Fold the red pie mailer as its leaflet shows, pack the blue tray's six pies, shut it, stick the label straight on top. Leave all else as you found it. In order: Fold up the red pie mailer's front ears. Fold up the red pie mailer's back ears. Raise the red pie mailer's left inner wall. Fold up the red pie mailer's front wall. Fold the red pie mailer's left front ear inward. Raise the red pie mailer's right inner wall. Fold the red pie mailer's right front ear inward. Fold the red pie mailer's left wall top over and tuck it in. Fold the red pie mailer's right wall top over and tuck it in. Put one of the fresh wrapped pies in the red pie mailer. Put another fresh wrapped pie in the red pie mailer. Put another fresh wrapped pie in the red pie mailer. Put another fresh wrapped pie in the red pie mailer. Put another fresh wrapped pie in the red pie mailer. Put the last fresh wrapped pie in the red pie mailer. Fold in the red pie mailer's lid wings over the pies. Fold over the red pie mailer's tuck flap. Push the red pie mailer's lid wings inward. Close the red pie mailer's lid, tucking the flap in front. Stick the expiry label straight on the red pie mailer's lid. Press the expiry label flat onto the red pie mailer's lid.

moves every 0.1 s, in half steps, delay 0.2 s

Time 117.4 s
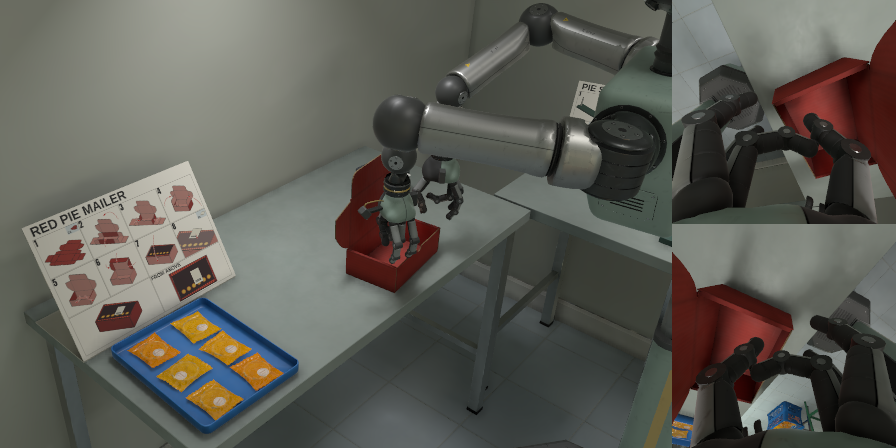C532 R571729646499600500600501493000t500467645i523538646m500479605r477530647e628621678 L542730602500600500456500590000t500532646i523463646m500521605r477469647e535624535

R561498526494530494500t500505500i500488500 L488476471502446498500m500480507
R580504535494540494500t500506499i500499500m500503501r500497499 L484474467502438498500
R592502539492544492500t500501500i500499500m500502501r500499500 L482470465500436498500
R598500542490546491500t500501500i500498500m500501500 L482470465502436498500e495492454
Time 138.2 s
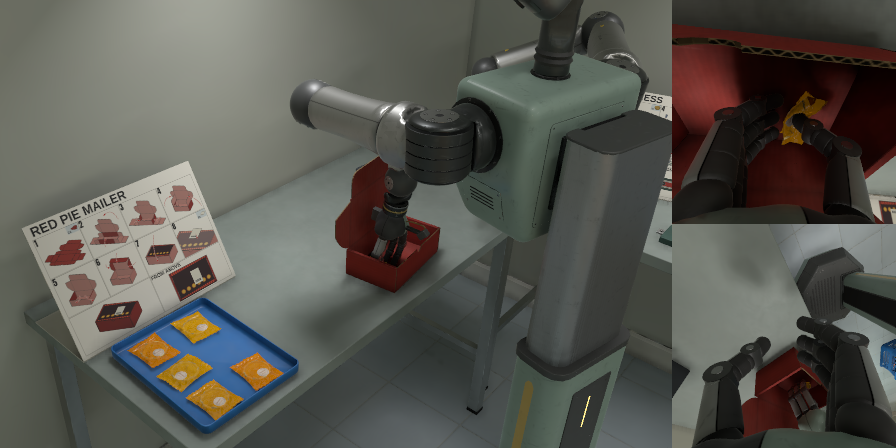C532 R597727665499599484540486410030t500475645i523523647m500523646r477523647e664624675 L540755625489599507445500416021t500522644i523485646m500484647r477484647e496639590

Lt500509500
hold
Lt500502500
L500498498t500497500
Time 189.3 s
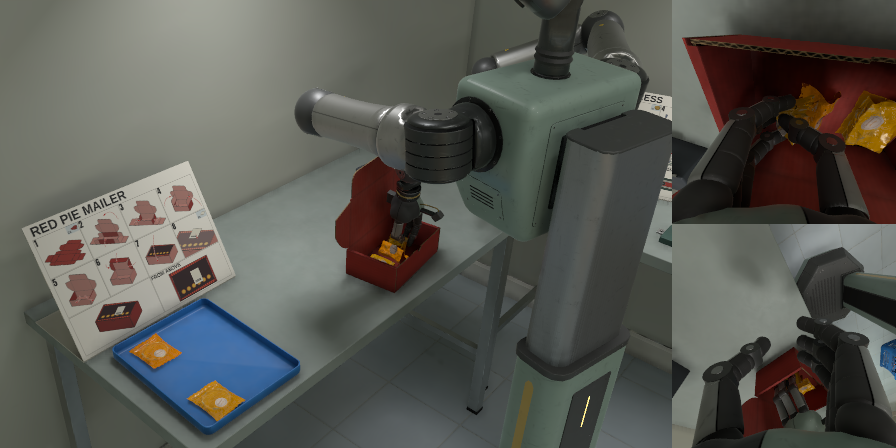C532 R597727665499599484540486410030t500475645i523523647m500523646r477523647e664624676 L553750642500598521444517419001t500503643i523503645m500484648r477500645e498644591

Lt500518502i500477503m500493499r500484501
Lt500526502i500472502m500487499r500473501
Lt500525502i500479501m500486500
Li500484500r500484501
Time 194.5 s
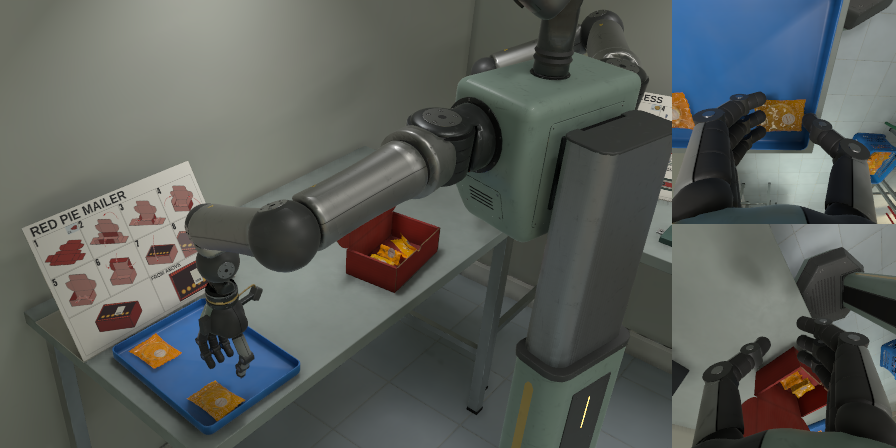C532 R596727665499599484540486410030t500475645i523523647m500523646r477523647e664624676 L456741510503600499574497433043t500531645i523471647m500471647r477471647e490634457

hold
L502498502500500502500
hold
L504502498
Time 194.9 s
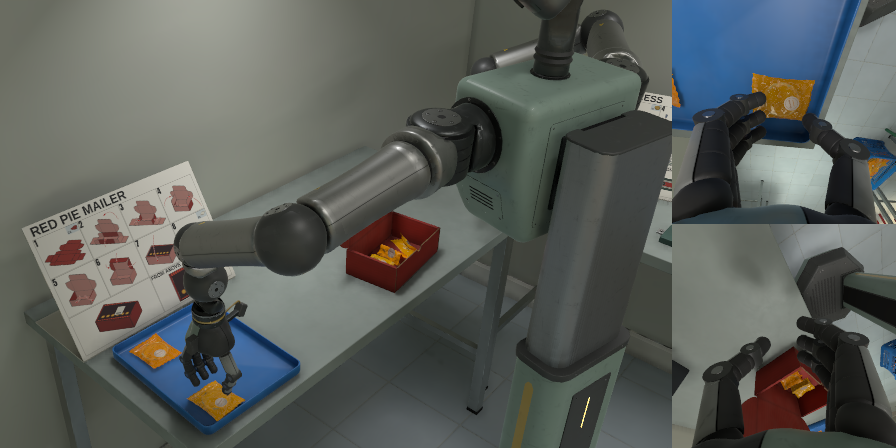C532 R596727665499599484540486410030t500475645i523523647m500523646r477523647e663624676 L451745505501600500578499437043t500531645i523471647m500471647r477471647e491634456

L502526498
L498550500
L498548500e468494530
L500536500e472490526
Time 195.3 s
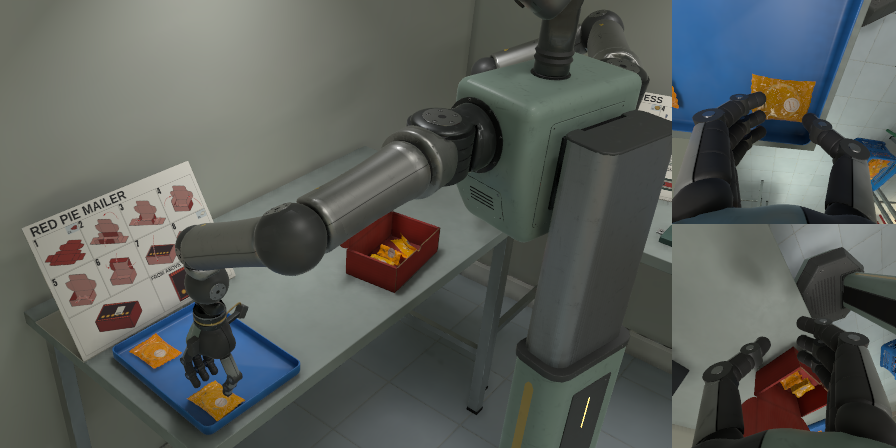C532 R596727665499599484540486410030t500475645i523523647m500523646r477523647e664624676 L451746505500600500578500438043t500531645i523471647m500471647r477471647e491634457

L502522498e481492519
L504514498e487496513
hold
L504510498
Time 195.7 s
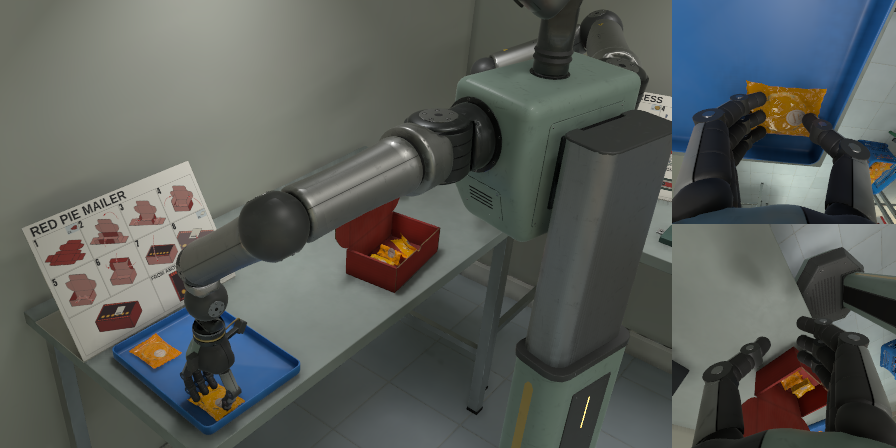C532 R596727665499599484540486410030t500475645i523523647m500523646r477523647e663624676 L451755506500600500578500437042t500531645i523472647m500471647r477472647e485632462

hold
Lr500499500
hold
Lt500498500i500502500m500502500r500502500
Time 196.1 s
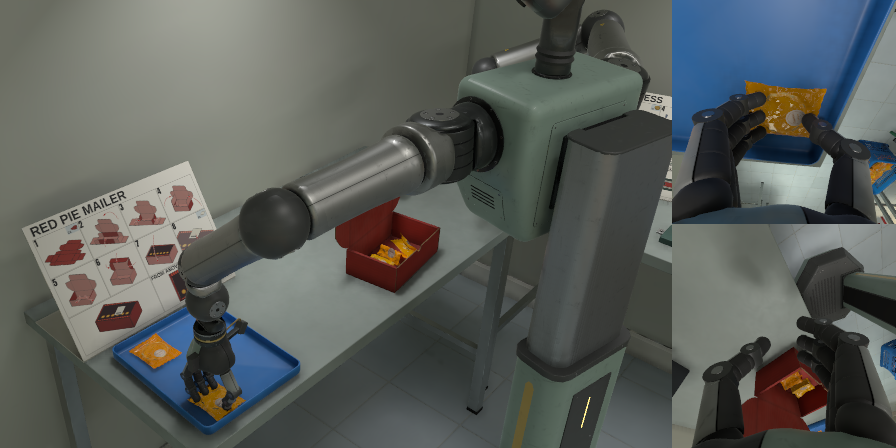C532 R597727665499599484540486410030t500475645i523523647m500523646r477523647e663624676 L451755505500600500578500437042t500531645i523471646m500471647r477471646e485632462

L504506498t500495500i500505500m500505500r500504500
L504504498
L504502498m500505500r500505500
Lt500501500i500505500m500505500
L502502498t500501500i500505500m500505500r500504500
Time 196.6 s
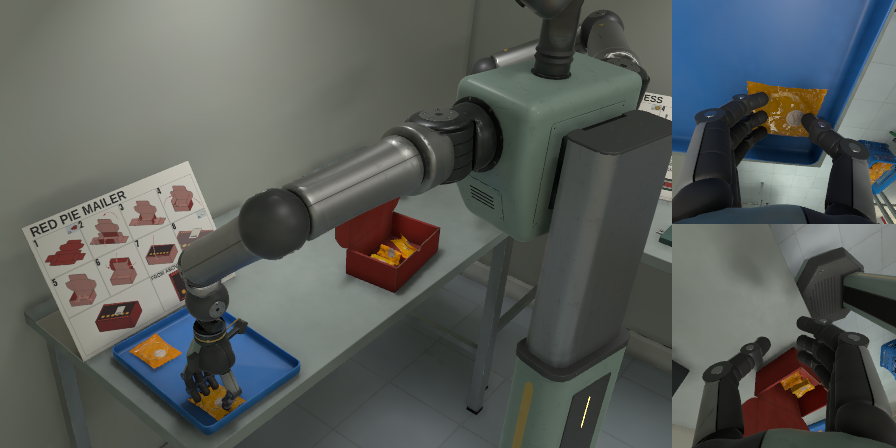C532 R596727665499599484540486410030t500475645i523523647m500523646r477523647e663624676 L451755506500600500578500437038t500529645i523474646m500474646r477473646e485632462

Lm500505500r500505500
Li500505500m500505500
Li500505500m500505500r500504500
L504500498i500505500m500505500r500505500
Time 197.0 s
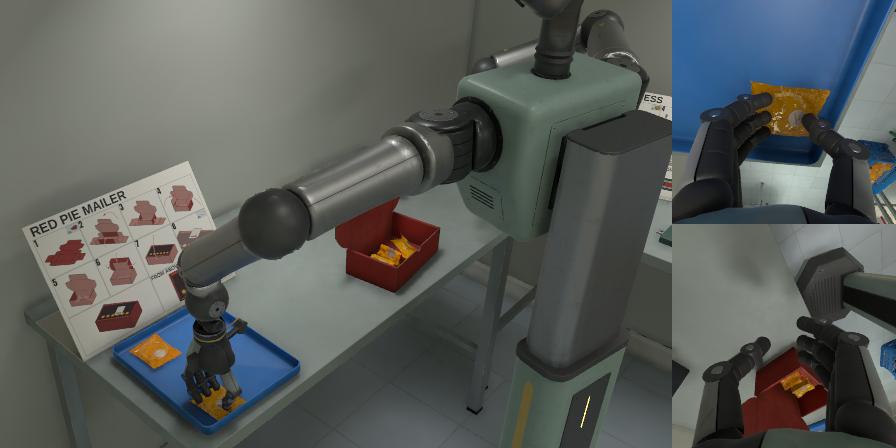C532 R596727665499599484540486410030t500475645i523523647m500523646r477523647e663624676 L451755506500600500578500437035t500530645i523478647m500478647r477478646e485632462

Li500505500m500505500
L502502498i500505500m500505500r500505500
Li500505500m500505500r500505500
Li500505500m500505500r500505500
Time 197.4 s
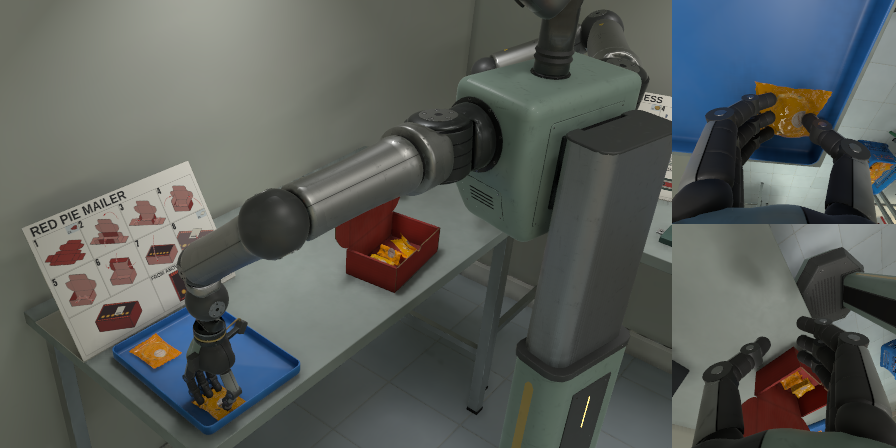C532 R596727665499599484540486410030t500475645i523523647m500523646r477523647e663624676 L451755506500600500578500437030t500531645i523483647m500483647r477482646e485632462

Li500506500m500505500r500505500
Li500506500m500505500r500505500
L504500498i500506500m500506500r500505500
Li500506500m500506500r500505500
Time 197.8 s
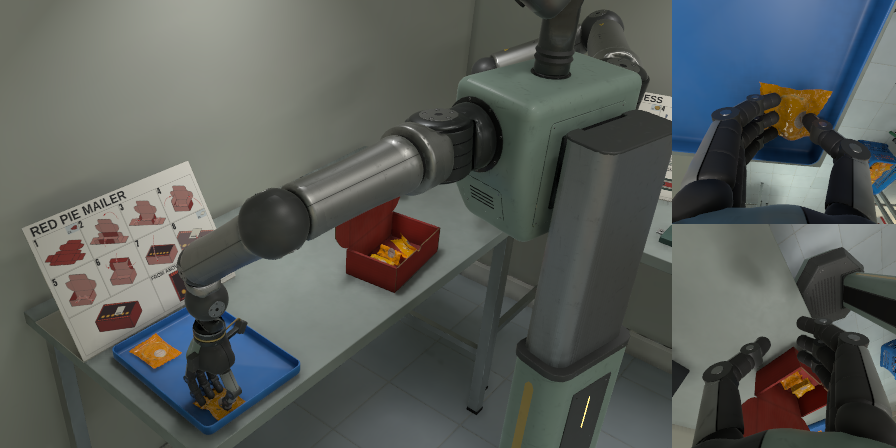C532 R596727665499599484540486410030t500475645i523523647m500523646r477523647e663624676 L451755506500600500578500438026t500531645i523488647m500487647r477487647e485632462

L504502496i500506500m500506500r500505500
Li500507500m500506500r500505500
Li500507500m500506500r500506500
Li500506499m500506499r500506500
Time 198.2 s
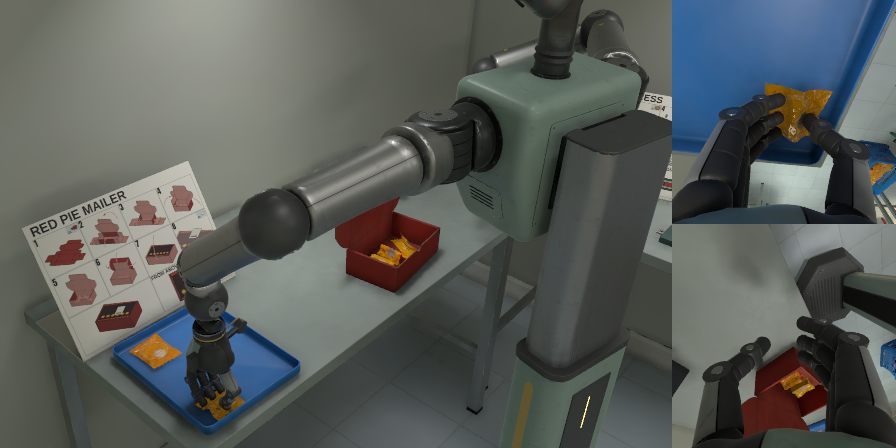C532 R596727665499599484540486410030t500475645i523523647m500523646r477523647e663624676 L450755506500600501578500438021t500531645i523493647m500493647r477492647e485632462

Li500503499m500503499r500503500
Lt500494499i500504498m500503498r500502498
Lt500490498i500505498m500504498r500503498
L504500498t500487497i500506497m500505497r500504497
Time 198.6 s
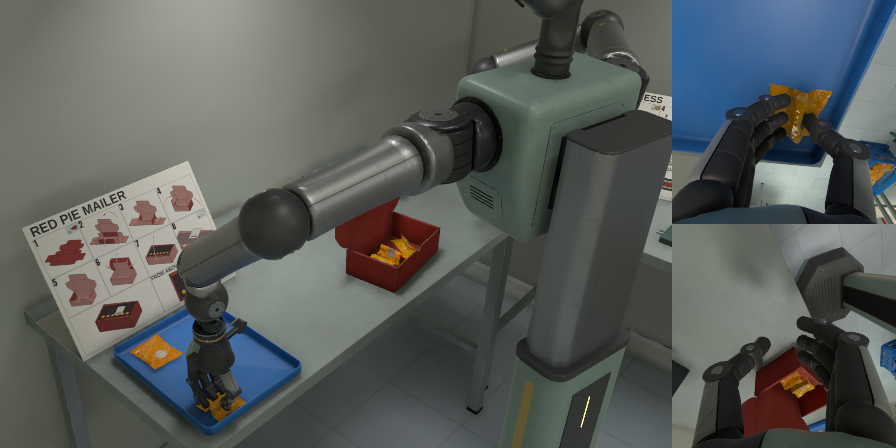C532 R596727665499599484540486410030t500475645i523523647m500523646r477523647e663624676 L450755506500600501578500438016t500531645i523498647m500498647r477497647e485632462

Lm500505498
Li500504498m500505498r500504499
Lt500494499
Lr500503500
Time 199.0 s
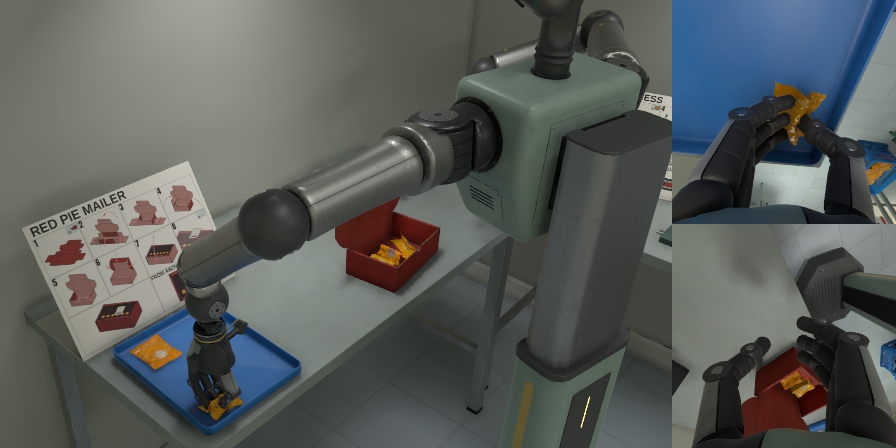C532 R596727665499599484540486410030t500475645i523523647m500523646r477523647e663624676 L451756505500600500578500438003t500521643i523503644m500501645r477500644e485632462

Lm500504499
Lt500495499i500501500r500503500
hold
L502496500t500495498r500503499
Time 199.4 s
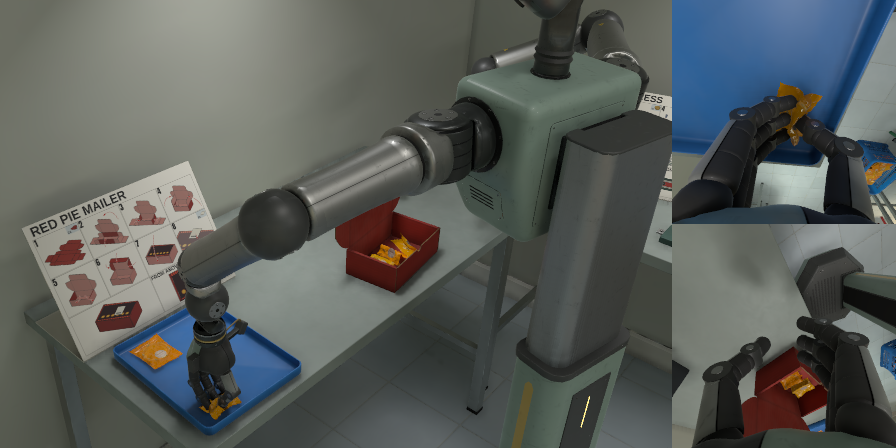C532 R596727665499599484540486410030t500475645i523523647m500523646r477523647e663624676 L451756505500600500578500437002t500520643i523504644m500501646r477503645e485632462

L502486500t500494498
L502472500
L504446502
L508428508498502500500
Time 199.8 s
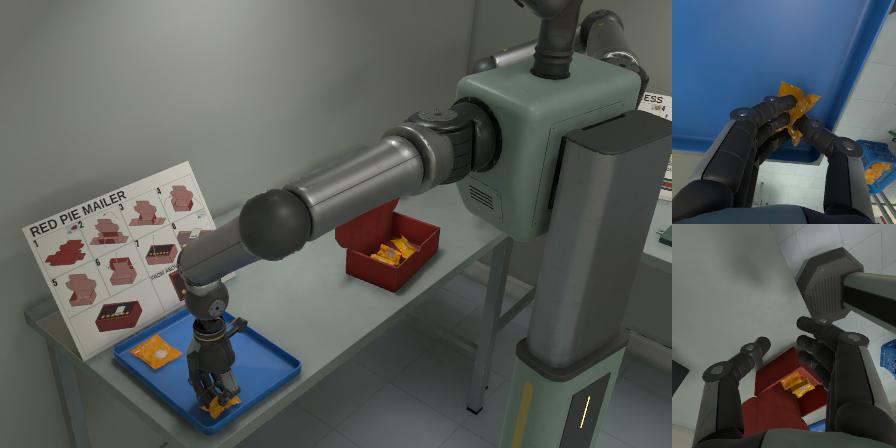C532 R596727665499599484540486410030t500475645i523523647m500523646r477523647e663624676 L451754505500600500578500437001t500520643i523504644m500501646r477504645e486632462

L532434538494512496500
L558456571489524489500
L573476594489534489500
L576490601492536492500
